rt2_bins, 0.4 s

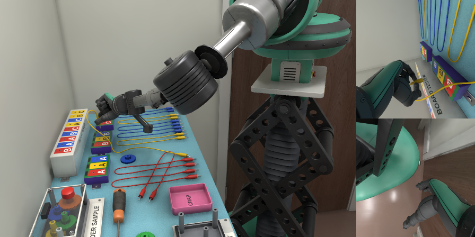R -21 -270 450, -68 -6 -73, 73 -6 -68, 96, tips 15 -12 123, 21 106 124, 4 106 125, -13 107 122, -28 104 102. L 556 256 899, 80 32 -50, -41 91 -7, 1, tips 18 -34 106, 19 -55 108, 6 -45 63, -10 -43 56, -22 -42 51. Base. Camera -104 953 1319, 40 -81 -42, -90 -43 -3

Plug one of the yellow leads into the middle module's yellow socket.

0 128 128 128 128 128 128 0 128 128 128 128 128 128 128 128 128 128 128 128 128 128 128 131 130 110 134 117 127 255 128 130 129 128 127 129 128 128 128 128 128 128 128 128 128 128 128 128
